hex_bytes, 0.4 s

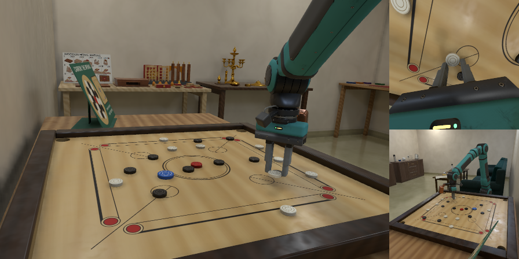R 213 252 681, 0 100 0, -85 0 53, 30. Base. Camera 289, 1 23 97, 100 -5 0

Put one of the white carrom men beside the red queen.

877C4D8287F2800A6CC0B800800800
